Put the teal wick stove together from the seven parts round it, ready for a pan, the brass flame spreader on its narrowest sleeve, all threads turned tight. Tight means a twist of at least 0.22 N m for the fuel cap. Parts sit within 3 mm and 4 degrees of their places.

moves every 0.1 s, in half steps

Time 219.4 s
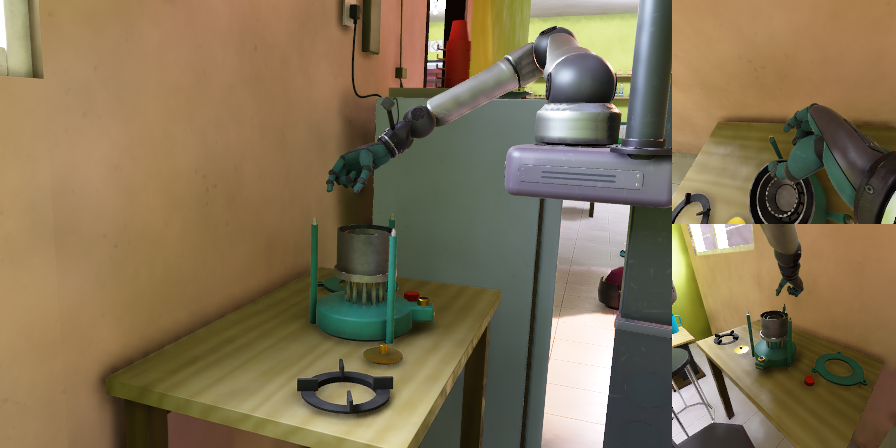C510 R502541586465573442418506556032t515515624i515582626m506543574r490540566l479539560e621460605

R499422423504524494500t500503500
R500452402506526493500t501508498i501489498m500500499r500500499l500501499
R501478389506528493500t500501500i500496500m500501500r499500500
R504506383506530495500t500501500i500497500m500500501e338370340
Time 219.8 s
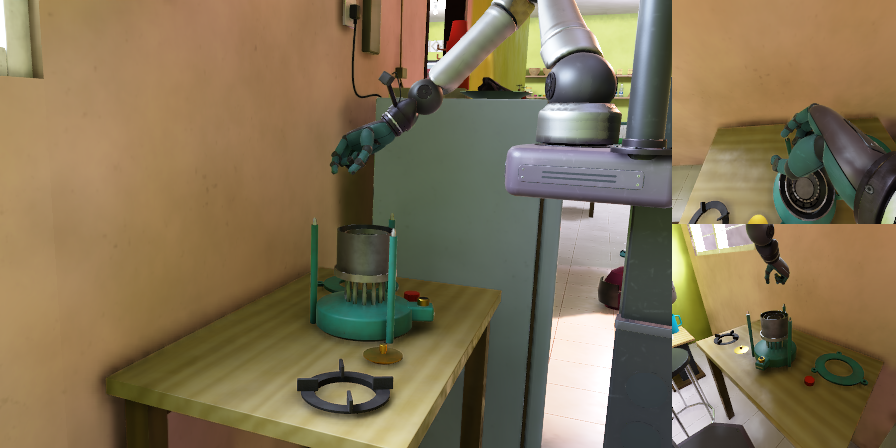C510 R502532571460576449427508568019t515523624i516570625m506543574r490540565l478539559e602426584

R506528387506532495500t501516497i502482496m500500499r500501499l500500499e351426372
R511552393506534495500t500501500i500497500m500500501r500501500l501500500e354476407
R516572397507534492500i499504501r500500501e348512432
R520588402507534492500m500500501r500500501
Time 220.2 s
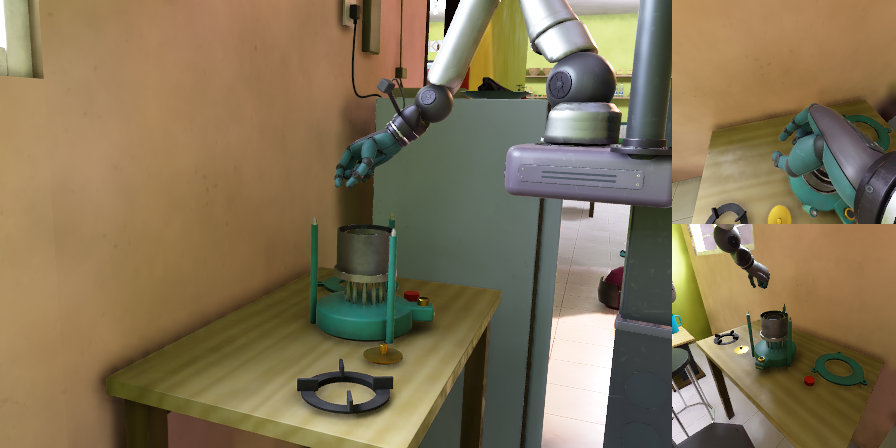C510 R502539552454579459441507581013t515527624i516566625m506544574r490540566l479540559e577418566

R523598405509534491500e328572449
R527606412509536491500e326598450
R531612421509536491500e332620445
R534616431507536492500
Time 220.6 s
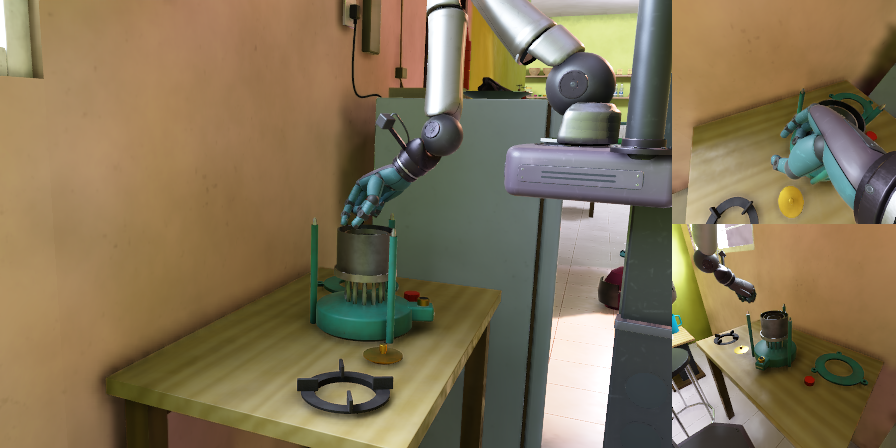C510 R506556538451582473459506591019t515523624i515571626m506544575r490540566l479540559e548432559

R540618439507534492500
R543622451507534492500
R547624460507534492500
R550624474506534493500
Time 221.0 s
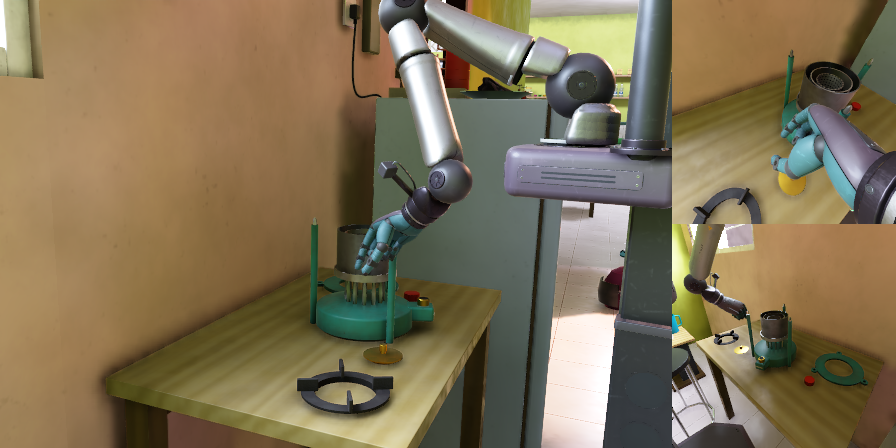C510 R512577529450586486478503598019t515523624i515571626m506544575r490540566l479540559e527458549

R553622486506532493500
R554610497506528495500
R552596506505524496500
R543574511503518496500
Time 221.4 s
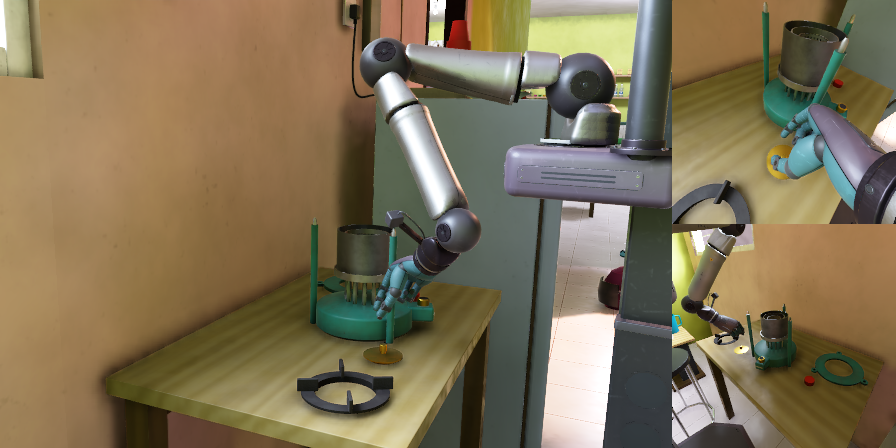C510 R521597528452588498496500600019t515523624i515571626m506544575r490540566l479540559e520482543

R532552511501512497500
R520530508
R512516506
hold
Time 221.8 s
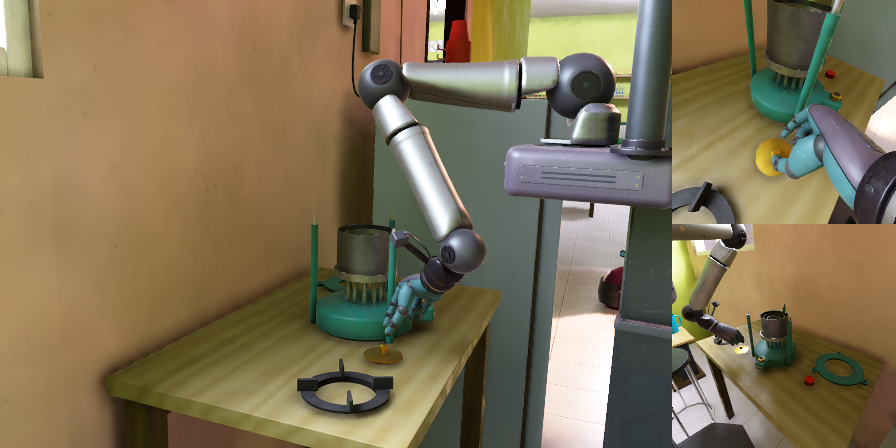C510 R525604530453588501501500600019t515523624i515571626m506544575r490540566l479540559e520490542

hold
R503500501
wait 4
R504500503
hold
hold
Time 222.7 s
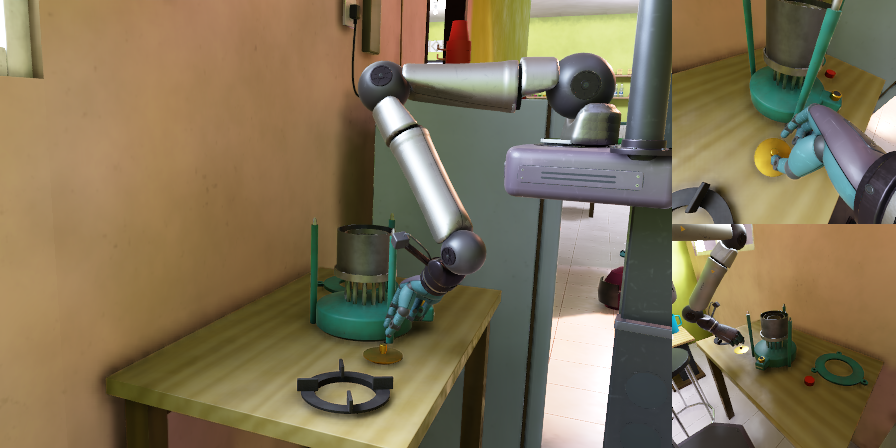C510 R525604530453588500501500600019t515523624i515571626m506544575r490540566l479540559e520490542

hold
R502504504502494499500
R500512504502486499500
R498518505500476500500
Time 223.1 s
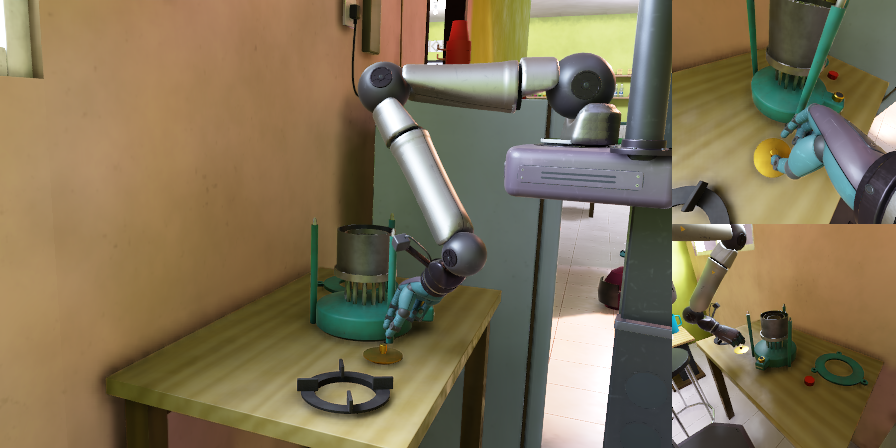C510 R525606531453588499496499600019t515523624i515571626m506544575r490540566l479540559e520491542

R495522504500472500500
R495528503500478500500
R492534502500486500500
R493532499
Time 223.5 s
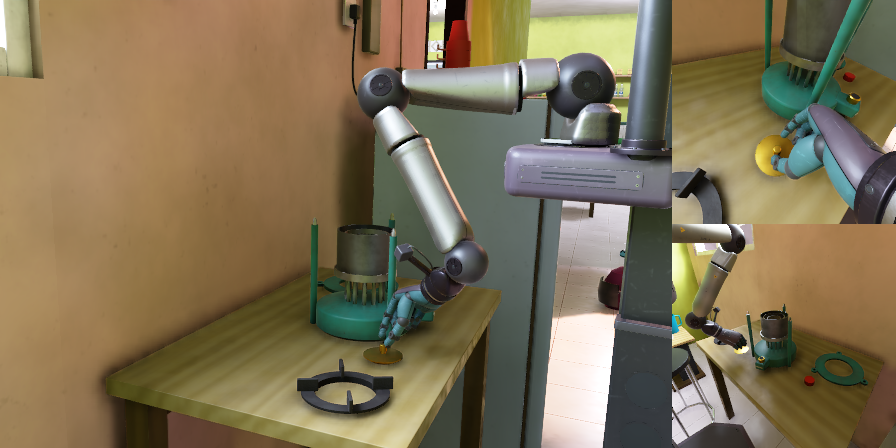C510 R523611531454588493484499599019t515523624i515571626m506544575r490540566l479540559e519494540

R496528500
R497518499
R500510500
hold
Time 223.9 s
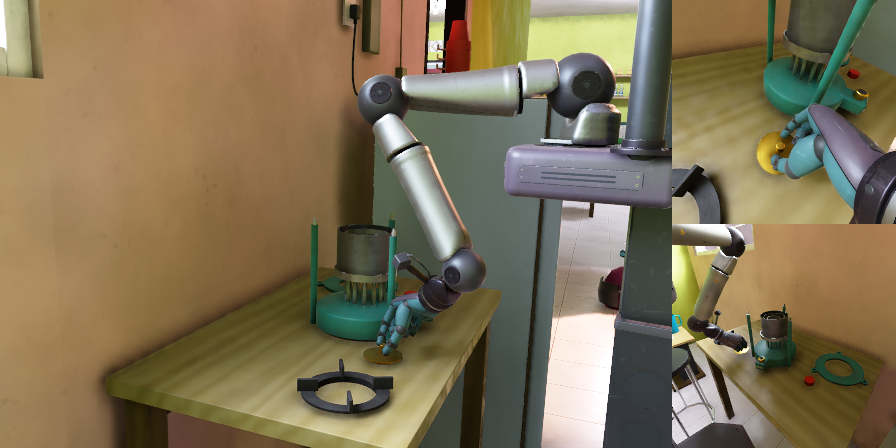C510 R523614530454588493484500599019t515523624i515571626m506544575r490540566l479540559e520497540

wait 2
Rt500504500i500493499
hold
Rt500504501i500494500
Rt500503500i500496500
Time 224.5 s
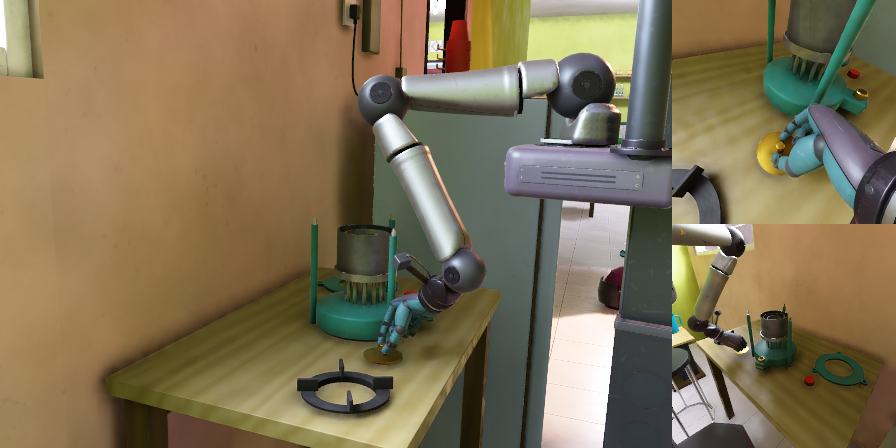C510 R522614531454588493484500599013t515527624i515564625m506543574r490540566l479540559e520497540

Rt500504500i500496500
Rt500505500i501495500
Ri501495500
Rt500504500i501495500
